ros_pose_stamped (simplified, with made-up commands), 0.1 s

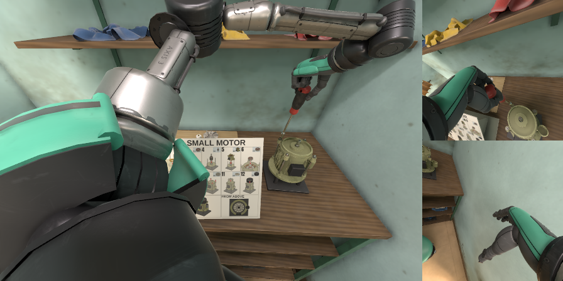R 259 -376 481, 0 0 -100, 99 14 0, 96, tips 15 -12 123, 21 106 124, 4 106 125, -13 107 122, -28 104 102. L 541 300 396, 27 14 -95, -2 -99 -16, 14, tips 12 -26 124, 15 -66 125, 7 -45 63, -10 -43 56, -22 -42 51. Base. Head 57 39. Camera 50 72 581, 42 65 -63, 84 -55 -1
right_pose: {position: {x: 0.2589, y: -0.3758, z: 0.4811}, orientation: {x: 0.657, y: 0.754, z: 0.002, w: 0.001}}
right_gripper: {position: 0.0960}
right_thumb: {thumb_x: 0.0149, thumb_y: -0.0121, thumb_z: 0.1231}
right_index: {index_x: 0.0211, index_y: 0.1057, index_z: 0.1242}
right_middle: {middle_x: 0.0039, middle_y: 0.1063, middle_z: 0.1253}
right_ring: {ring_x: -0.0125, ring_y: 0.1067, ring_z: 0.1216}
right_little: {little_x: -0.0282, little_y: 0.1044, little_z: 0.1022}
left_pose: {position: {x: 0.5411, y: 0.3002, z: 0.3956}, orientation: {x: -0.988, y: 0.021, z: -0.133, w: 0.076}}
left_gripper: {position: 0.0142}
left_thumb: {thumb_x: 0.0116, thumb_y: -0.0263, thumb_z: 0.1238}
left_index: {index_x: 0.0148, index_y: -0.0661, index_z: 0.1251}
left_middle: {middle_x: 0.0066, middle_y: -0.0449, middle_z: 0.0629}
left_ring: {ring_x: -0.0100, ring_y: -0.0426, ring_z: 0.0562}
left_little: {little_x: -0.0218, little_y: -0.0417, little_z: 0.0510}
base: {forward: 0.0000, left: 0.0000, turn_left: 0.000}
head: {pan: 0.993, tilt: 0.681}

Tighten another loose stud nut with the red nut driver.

right_pose: {position: {x: 0.2589, y: -0.3761, z: 0.4810}, orientation: {x: 0.657, y: 0.754, z: 0.002, w: 0.001}}
right_thumb: {thumb_x: 0.0149, thumb_y: -0.0120, thumb_z: 0.1231}
left_pose: {position: {x: 0.5414, y: 0.2997, z: 0.3951}, orientation: {x: -0.988, y: 0.030, z: -0.133, w: 0.075}}
left_gripper: {position: 0.0000}
left_thumb: {thumb_x: 0.0182, thumb_y: -0.0641, thumb_z: 0.1080}
left_index: {index_x: 0.0219, index_y: -0.0300, index_z: 0.1072}
left_middle: {middle_x: 0.0065, middle_y: -0.0452, middle_z: 0.0634}
left_ring: {ring_x: -0.0101, ring_y: -0.0427, ring_z: 0.0560}
left_little: {little_x: -0.0215, little_y: -0.0417, little_z: 0.0509}
base: {forward: 0.0002, left: 0.0000, turn_left: 0.000}
head: {pan: 0.992, tilt: 0.681}
